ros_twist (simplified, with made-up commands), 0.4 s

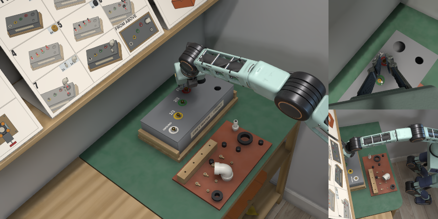R 755 197 922, 50 -16 -85, -30 -95 1, 17. Base. Camera -160 704 1871, 64 -28 -71, -49 -87 -10

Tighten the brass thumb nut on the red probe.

twist: {linear: {x: -0.001, y: 0.002, z: -0.004}, angular: {x: 0.01, y: 0.00, z: 1.63}}
gripper: {position: 0.017}
cmd_vel: {linear: {x: 0.000, y: 0.000}, angular: {z: 0.000}}
